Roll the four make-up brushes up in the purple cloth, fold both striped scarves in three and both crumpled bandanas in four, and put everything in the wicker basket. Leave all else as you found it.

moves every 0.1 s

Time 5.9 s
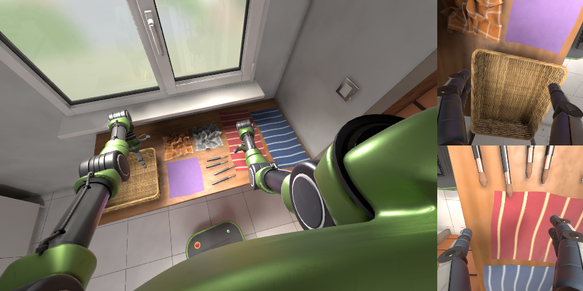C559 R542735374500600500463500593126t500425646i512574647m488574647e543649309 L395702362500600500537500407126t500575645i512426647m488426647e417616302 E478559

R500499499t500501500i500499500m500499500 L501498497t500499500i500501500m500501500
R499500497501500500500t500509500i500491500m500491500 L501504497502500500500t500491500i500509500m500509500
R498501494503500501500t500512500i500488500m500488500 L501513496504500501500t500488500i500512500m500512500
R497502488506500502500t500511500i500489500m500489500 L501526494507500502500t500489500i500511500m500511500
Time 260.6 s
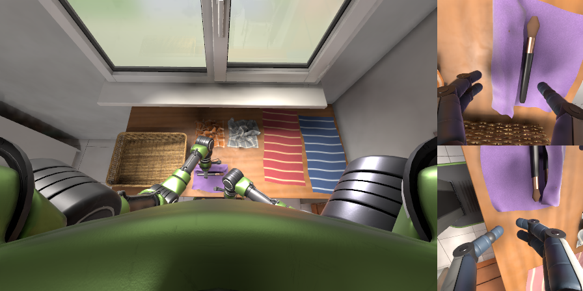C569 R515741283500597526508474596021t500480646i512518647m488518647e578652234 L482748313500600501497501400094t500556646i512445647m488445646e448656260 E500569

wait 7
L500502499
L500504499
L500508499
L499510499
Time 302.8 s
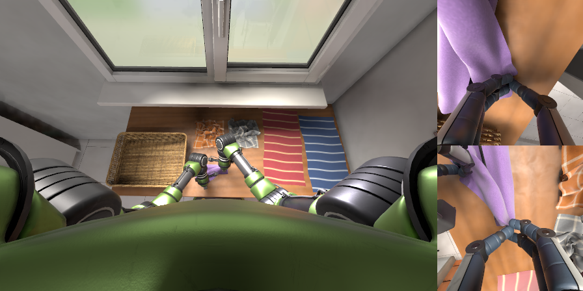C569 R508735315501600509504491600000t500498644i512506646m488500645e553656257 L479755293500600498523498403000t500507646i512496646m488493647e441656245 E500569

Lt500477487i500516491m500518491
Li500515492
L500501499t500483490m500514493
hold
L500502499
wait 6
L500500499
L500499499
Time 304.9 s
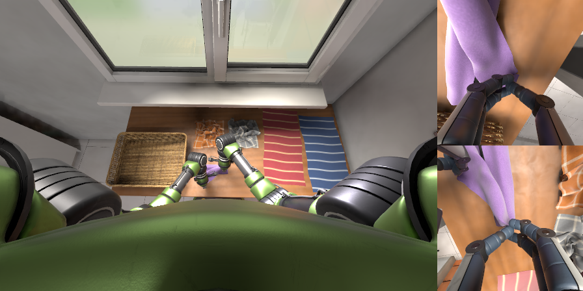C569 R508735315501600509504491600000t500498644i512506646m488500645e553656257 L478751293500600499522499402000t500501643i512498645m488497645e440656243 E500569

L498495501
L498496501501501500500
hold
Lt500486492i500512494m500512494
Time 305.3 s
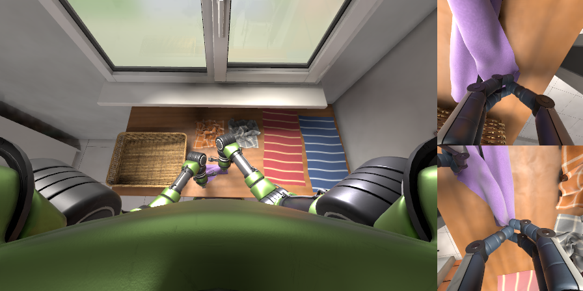C569 R508735315501600509504491600000t500498644i512506646m488500645e553656257 L477750294500600500521500402000t500501643i512498645m488497645e439656242 E500569

L500499499t500493496i500506497m500506497
Lt500499500i500501500m500501500
Lt500502501i500499501m500499501
Lt500501500
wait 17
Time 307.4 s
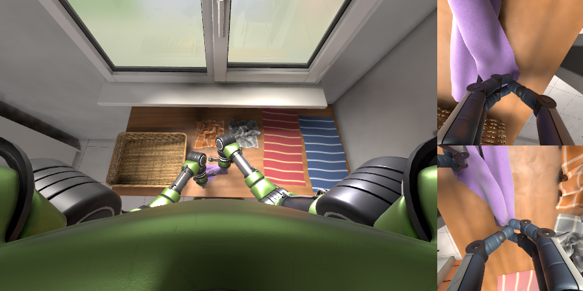C569 R508735315501600509504491600000t500498644i512506646m488500645e553656257 L477750294500600500521500402000t500504644i512496646m488496646e439656242 E500569

hold
hold
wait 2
L501499499t500502500i500498500m500499500
L502499498t500511502i500489501m500490501
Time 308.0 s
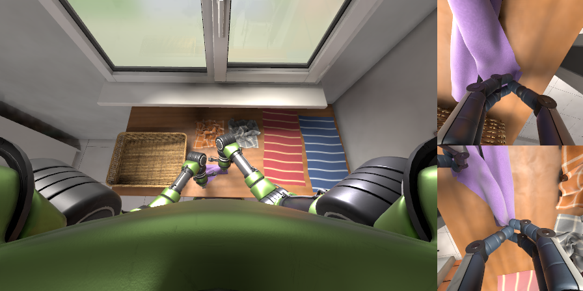C569 R508735315501600509504491600000t500498644i512506646m488500645e553656257 L477750294500600500521500402000t500505644i512495646m488495646e439656242 E500569

L504498497500498500500t500521502i500481501m500482501
L505497496t500522501i500479500m500479500
L505497496500497500500
L505498497
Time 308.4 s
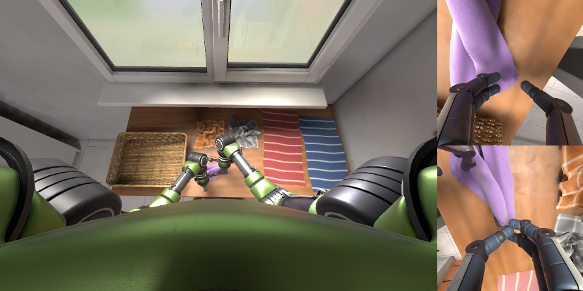C569 R508735315501600509504491600000t500498644i512506646m488500645e553656257 L479749293500600500523500403036t500528646i512475647m488475647e439655242 E500569

Lt500502500i500497500
hold
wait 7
L501499499501498500500t500495500i500505500m500505500
L503499499501495500500
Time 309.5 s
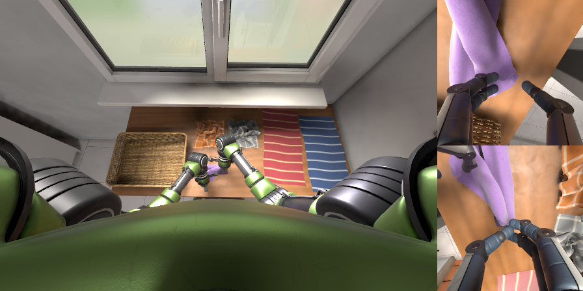C569 R508735315501600509504491600000t500498644i512506646m488500645e553656257 L480749293500600500524500403037t500528646i512474647m488474647e438655242 E500569

L505500499501491500500t500498500i500502500m500501500
L507501500501488500500t500491497i500507498m500506498
L507501500501485500500t500496498i500503499m500503499
L507502501501484500500t500491497i500507498m500507498
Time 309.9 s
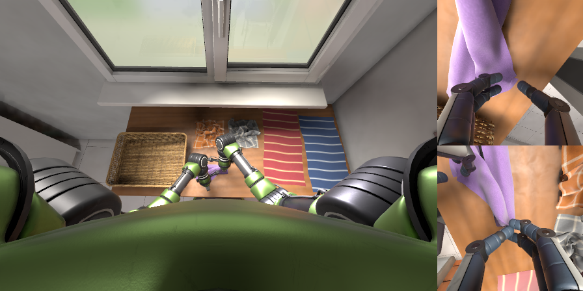C569 R508735315501600509504491600000t500498644i512506646m488500645e553656257 L482749293500600501536501407023t500520644i512480646m488479645e438655241 E500569

L507503501501483499500t500503502i500498501m500499501
L507504501502483499500
L506506501502484499500
L505507501502485500500
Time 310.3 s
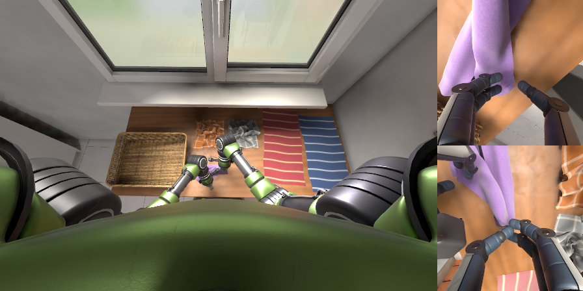C569 R508735315501600509504491600000t500498644i512506646m488500645e553656257 L484751294500600503554502416026t500522646i512479646m488479646e437655240 E500569

L503508501501489500500t500501500
L502509500501492500500
L501507500
L500506499500497499500
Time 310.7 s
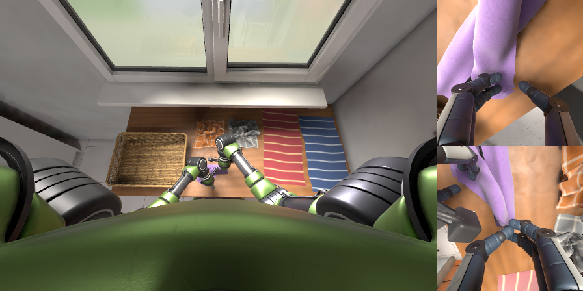C569 R508735315501600509504491600000t500498644i512506646m488500645e553656257 L485754294499600504563503422027t500523646i512478646m488479646e437655240 E500569

hold
hold
hold
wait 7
L500501500
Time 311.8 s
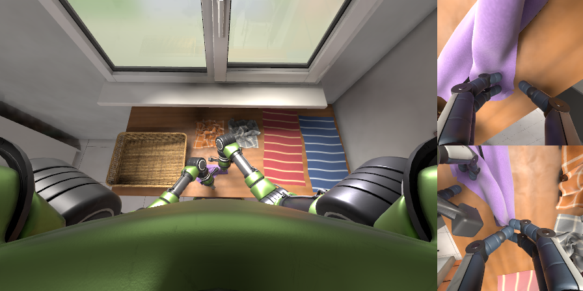C569 R508735315501600509504491600000t500498644i512506646m488500645e553656257 L485755294500600503564502423027t500523646i512478646m488479646e438655240 E500569

L500502500499500500500
hold
hold
hold
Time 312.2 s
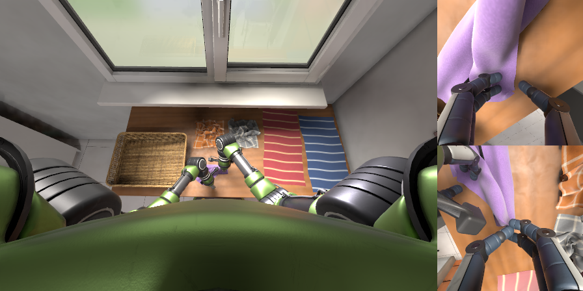C569 R508735315501600509504491600000t500498644i512506646m488500645e553656257 L484755294500600502564502423027t500523646i512478646m488479646e438655241 E500569

hold
L500500499
hold
L500501499
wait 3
Lt500495500i500505500m500504500
hold
Lt500495500i500505500m500504500
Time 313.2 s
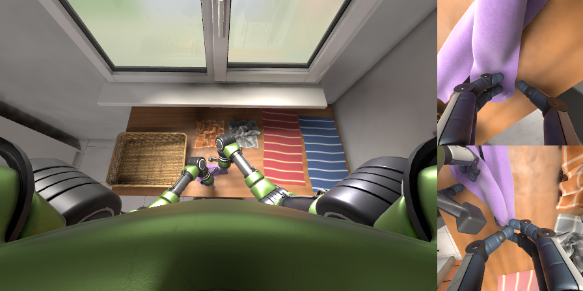C569 R508735315501600509504491600000t500498644i512506646m488500645e553656257 L484755294500600502564501423020t500519645i512482646m488482646e438655241 E500569

Lt500495500i500505500m500504500
Lt500495500i500505500m500504500
Lt500495500i500505500m500504500
Lt500495500i500505500m500504500
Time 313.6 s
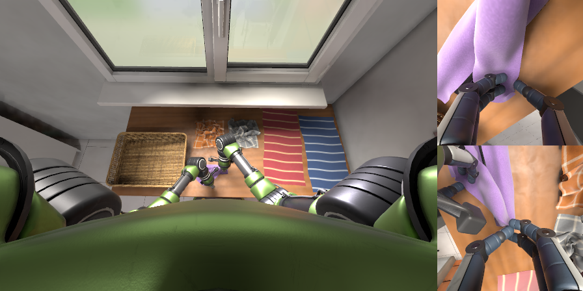C569 R508735315501600509504491600000t500498644i512506646m488500645e553656257 L484755294500600502564501423012t500515645i512487647m488485646e438655241 E500569

Lt500495500i500505500m500504500
Lt500495500i500505500m500504500
Lt500495500i500505500m500505500
Lt500495500i500505500m500505500
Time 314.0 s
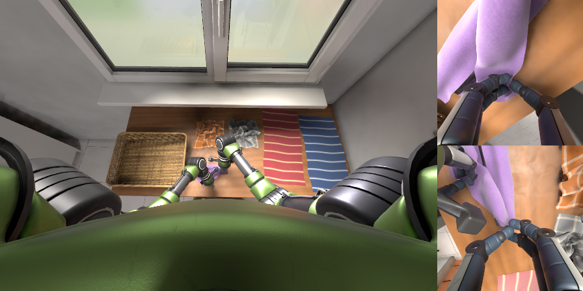C569 R508735315501600509504491600000t500498644i512506646m488500645e553656257 L484755294500600502564501423001t500509646i512492647m488490646e438655241 E500569

Lt500495500i500505500m500505500
Lt500495500i500506500m500505500
Lt500494500m500505500
Lt500498499i500502499m500506500
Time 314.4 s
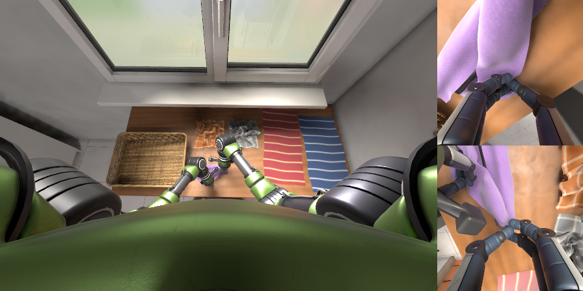C568 R508735315501600509504491600000t500498644i512506646m488500645e553656257 L485755294500600502564502423000t500507647i512495648m488494648e438655241 E500569

Lt500493497i500506497m500505498
L500501499t500485493i500513494m500511495
Lt500478488i500519491m500516491
Lt500476486i500520490m500517491
L500501499m500517491
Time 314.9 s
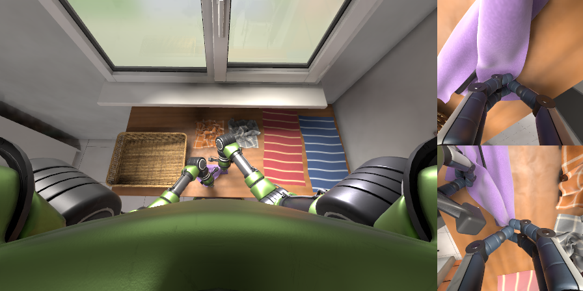C569 R508735315501600509504491600000t500498644i512506646m488500645e553656257 L485755294500600502564501423000t500505646i512497647m488497646e438655241 E500569

hold
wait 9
L500498499500501501500
L500495499
R500500499 L499490499499503500500
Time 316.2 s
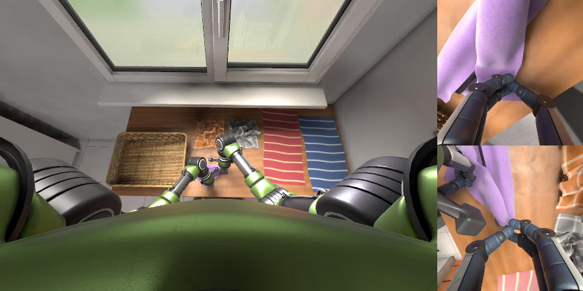C569 R508735315501600509504491600000t500498644i512506646m488500645e553656257 L484755294500600502563502423000t500505646i512497647m488497646e438655241 E500569

R501500499 L498487499499504500500
R501500499500500502500 L497484499500506499500
R502500499500500503500 L495483499501508498500
R502500499500500504500 L493483500502510497500
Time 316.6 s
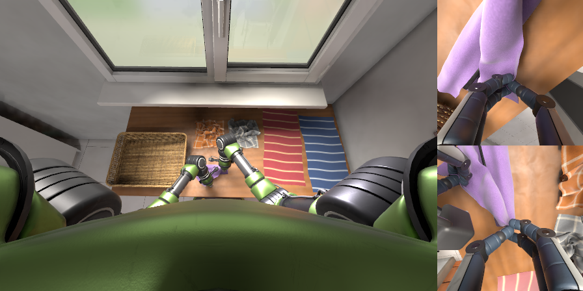C569 R508736315499600509504491600000t500498644i512506646m488500645e553656256 L484750294501600502558501419000t500505646i512497647m488497646e437655239 E500569

R502500499500500504500 L491483501502511496500
R502500499500500504500 L490484501502512496500
R501500499500500504500 L489485503502512496500
R501500499500500504500 L489486504503513497500
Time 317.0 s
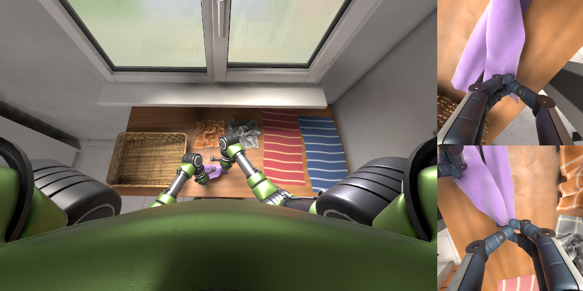C569 R509736315494599509505492600000t500498644i512506646m488500645e554656255 L480744295506600504547500412000t500505646i512497647m488497646e437654236 E500569

R501499499500500504500 L489486506503513497500
R501499499500500505500 L489487507503513497500
R502499499500500504500 L489488508503513497500
R502500499500500504500 L489488509503513497500
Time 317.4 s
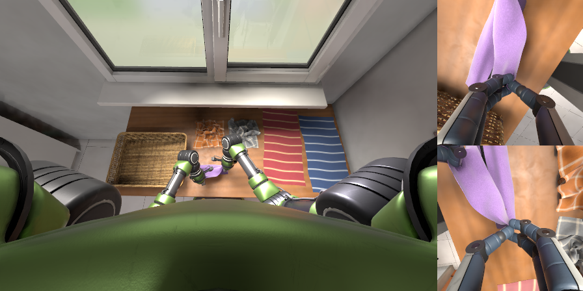C569 R509736315490599509505492600000t500498644i512506646m488500645e555656254 L477740297511599506534502406000t500505646i512497647m488497646e438654234 E500569

R501500499500500504500 L490488511503512498500
R501499499 L490489513503512498500
R501499499500500503500 L491491514503512498500
R501499499500500503500 L493494515503512499500
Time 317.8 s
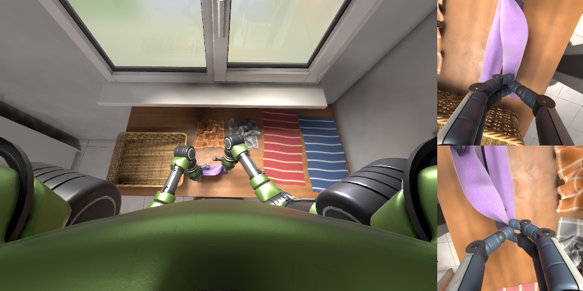C569 R509735315485599508506492600000t500498644i512506646m488500645e555656253 L473736302515599507519505402000t500505646i512498647m488497646e440655235 E500569

L494496516502510499500
R501499500 L495498516502509500500
L496499516502507500500
R501499500 L497500517502506501500
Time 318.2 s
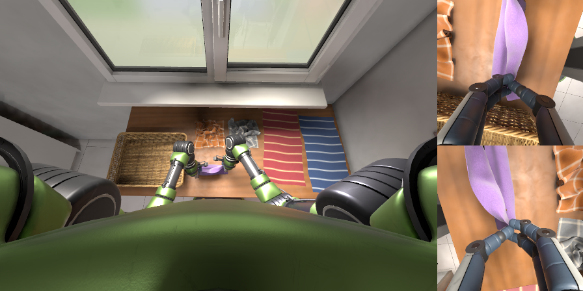C569 R509735314483598508506493600000t500498644i512506646m488500645e555656252 L471735307517598508508507401000t500505646i512498647m488497646e442655240 E500569

R501499500 L498500516501506501500
L499500513501505501500
R500499500 L500500510
L500500506501502501500
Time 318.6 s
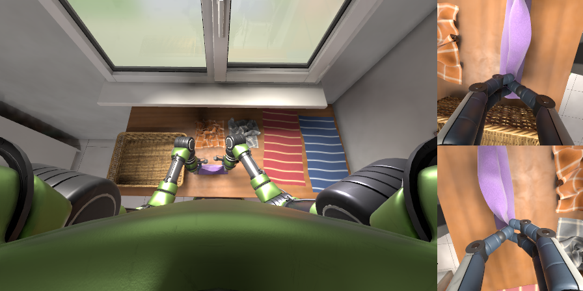C569 R509735315483598508506493600000t500498644i512506646m488500645e555656252 L471736312517598508502508400000t500505646i512498647m488497646e443656244 E500569

hold
hold
L500500499500500500500
hold
hold
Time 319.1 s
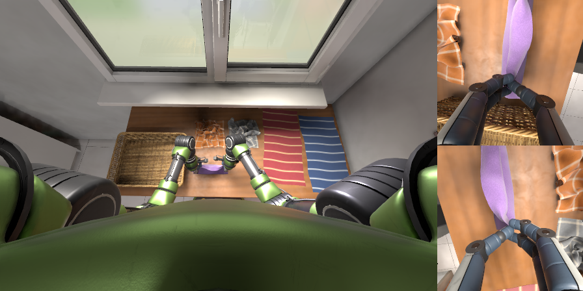C569 R509735315483598508506493600000t500498644i512506646m488500645e555656253 L471736313517598508501508400000t500505646i512498647m488497646e443656245 E500569

R501500501 L500499500
R501499502500500499500 L499499502500500501500
R501499504500500498500 L497499504500500502500
R500499505500500497500 L496500506500500503500
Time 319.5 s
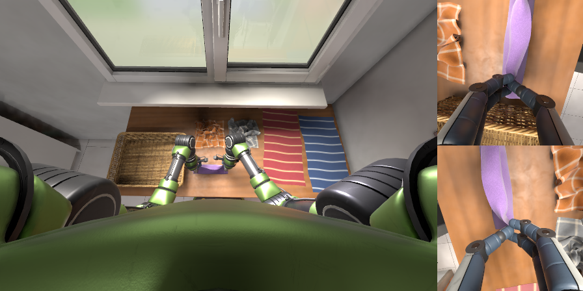C569 R510735316484598508506493600000t500498644i512506646m488500645e555656253 L470736314516598508501508400000t500505646i512498647m488497646e443656246 E500569

R500499506501500497500 L496500508500500503500
R501499507500500497500 L496499509500500503500
R501499508500500496500 L496499509500501504500
R501500508499500496500 L496500508500501504500
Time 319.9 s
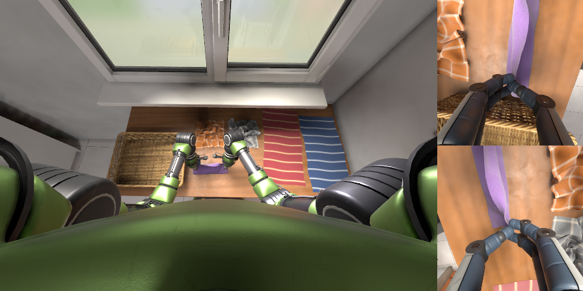C569 R510735319489599508505492600000t500498644i512506646m488500645e554656256 L469736317511599508500508400000t500505646i512498647m488497646e444656249 E500569

R501501508499500496500 L496502508499501504500
R501502508499500497500 L497502508499501504500
R501502506499500497500 L498503507
R501501504 L499502505500501503500
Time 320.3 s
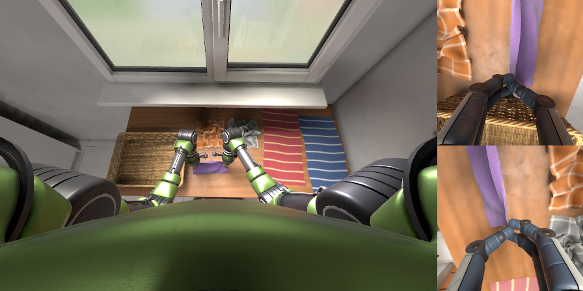C569 R510736321493599507505494600000t500498644i512506646m488500645e552656260 L468737320508599507498507400000t500505646i512498647m488497646e445656253 E500569

R500500502 L499501503
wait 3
R501500499
hold
hold
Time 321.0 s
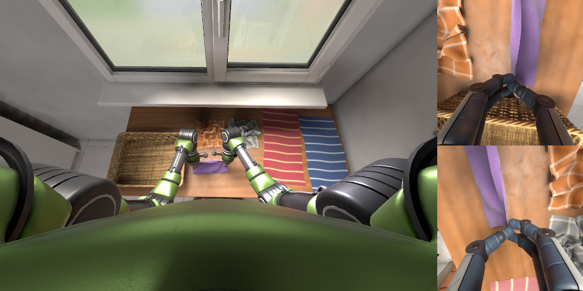C569 R510736322493600507505494600000t500498644i512506646m488500645e551656261 L467737321506600507498507400000t500504645i512498647m488497646e445656254 E500569

hold
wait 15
R500500501 L500500501
R500501503 L500501502499500500500
R500503505499500499500 L500502505499501500500
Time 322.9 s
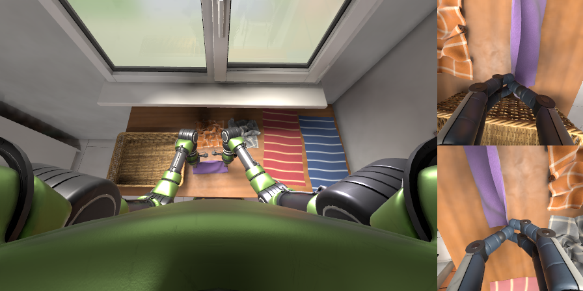C569 R510736322493600507505494600000t500498644i512506646m488500645e551656261 L467737321506600507498507400000t500504645i512498647m488497646e445656254 E500569

R501504507 L500504507498501500500
R501505508498500500500 L500505508498501500500
R501506509498500500500 L500506508498501500500
R501507508498500500500 L500506507498501500500
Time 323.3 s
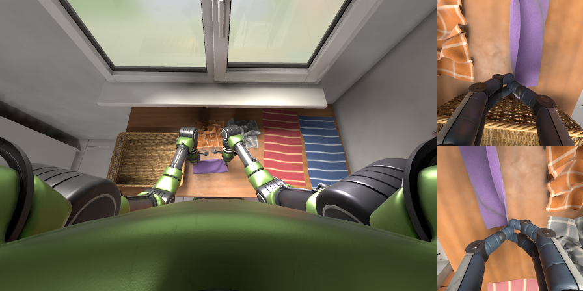C569 R510738325493600504505496600000t500498644i512506646m488500645e549655265 L467739324506600504497504400000t500504645i512498647m488497646e446656259 E500569

R500507508498500500500 L500506507
R500508507498500500500 L500507506498501500500
R500508507498500500500 L500507506
R501508506 L500507506498500500500
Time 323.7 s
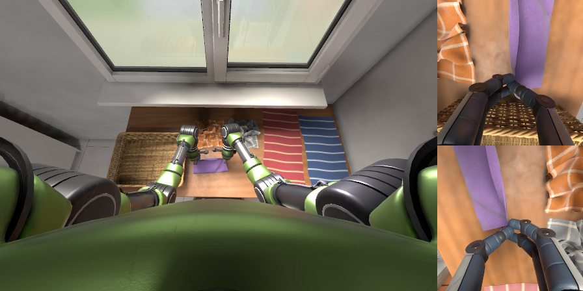C569 R510741328493600502505499600000t500498644i512506646m488500645e547654270 L467741326507600502496502400000t500504645i512498647m488497646e447656264 E500569

R501508505498499500500 L500507505498500500500
R501507504 L501506504
R501506502 L500505502
hold
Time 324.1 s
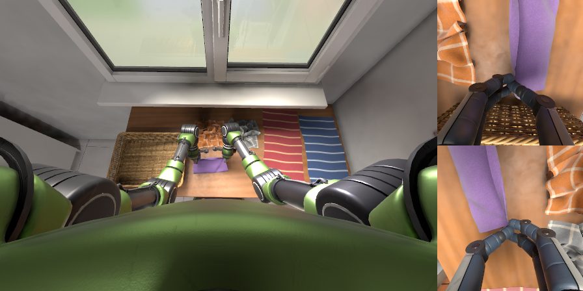C569 R511743329493600500504500600000t500498644i512507646m488500645e546653274 L468744328507600500496500400000t500504645i512498647m488497646e448655267 E500569

hold
hold
hold
R500501500 L500501500499500500500
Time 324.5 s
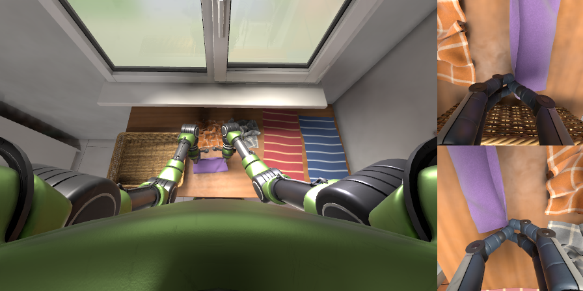C569 R511744329493600500504500600000t500498644i512507646m488500645e546653274 L468744328507600500496500400000t500504645i512498647m488497646e448655268 E500569

R500503501499500500500 L500503500
R500505502498500500500 L500505501498500500500
R501507502498500500500 L500506502
R501509502497500500500 L500507503498500500500
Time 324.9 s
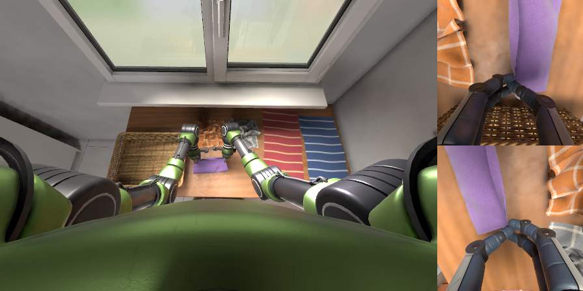C569 R511745330493600498504502600000t500498644i512507646m488500645e545653277 L468745328507600498496498400000t500504645i512498647m488497646e448655270 E500569

R501510502 L500508502497501500500
R500510502497500500500 L500510501497501500500
R500510501497500500500 L500510501497500500500
R500511500497500500500 L500510500497500500500
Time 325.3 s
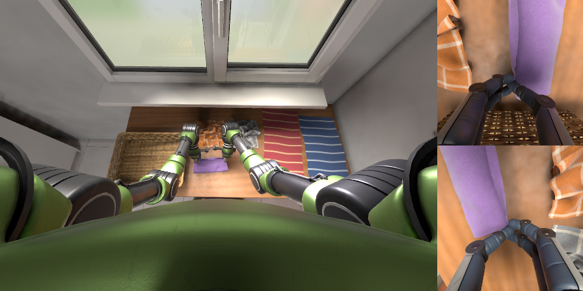C569 R511749331493600495504506600000t500498644i512507647m488500645e543651282 L468749329507600494495495400000t500504645i512498647m488497646e449654275 E500569

R501511499497500500500 L500510499497500500500
R501510499497500500500 L500509499497500500500
R501509498497500500500 L500508498497500500500
R500507498 L500507498
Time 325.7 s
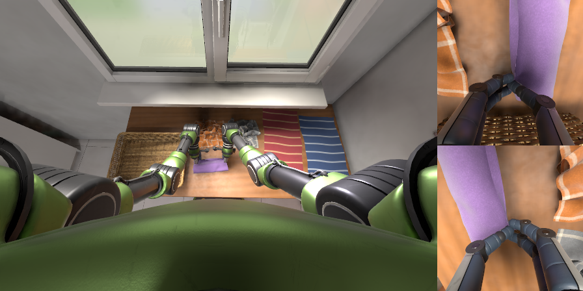C569 R511753331493599491504509599000t500498644i512507647m488500645e541648288 L468753329507599491495491401000t500504645i512498647m488497646e450652280 E500569

R500505498 L500505498
L500503499499501500500
R501501498
hold
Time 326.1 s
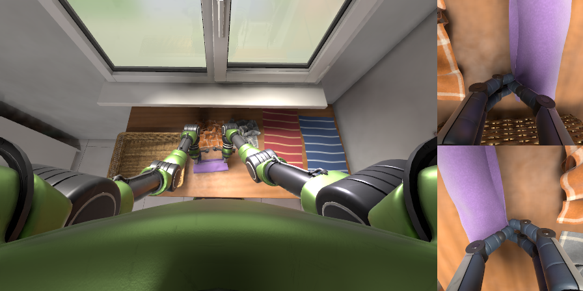C569 R511755330493599490504510599000t500498644i512507647m488500645e540647290 L468754329507599489495490401000t500504645i512498647m488497646e451651283 E500569

hold
L500499499
hold
hold
R500499501i500483492m500488493 L500499501501499500500t500479488m500515492
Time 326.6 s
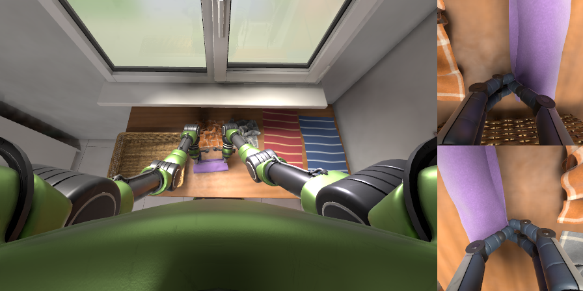C569 R511755330493599490504510599000t500498644i512507647m488500645e540647290 L468754329507599489495489401000t500504645i512498647m488497646e451651283 E500569

R500498503501500500500t500510494i500490495m500495496 L500499503t500487492i500510494m500508495
R500498505t500494499i500503498m500509500 L500498505502500500500t500504498i500494498m500494499
R501498506502500500500t500482501i500512500m500518501 L500498505t500515500i500484499m500484500
R501499506t500480502i500514500m500517502 L500498506502500500500t500517501i500482500m500483501
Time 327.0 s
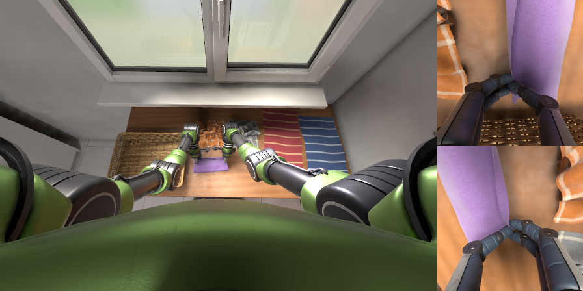C569 R511754332493599491504509599000t500492644i512510645m488508645e540647291 L468754330507599491495491401000t500509644i512492645m488492645e451651283 E500569

R500499506i500512501 L500499506t500514501
R500498505501500500500t500494501i500505501 L500499506502500500500t500506501i500494501m500494501
R500498505t500499500 L500499505t500501500m500499500
R500498505502500500500 L501498505
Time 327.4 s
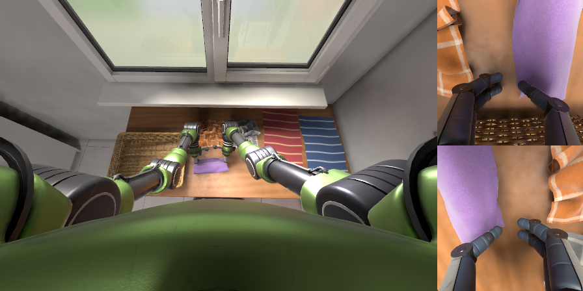C569 R511754334493599492504508600025t500478646i512521647m488519647e539646293 L468754333507599492495493400025t500522646i512479647m488480647e451651284 E500569

R500498505t500501500 L501498505501500500500
R501498505 L501498505502500500500
R501498505501500500500 L500498505
hold
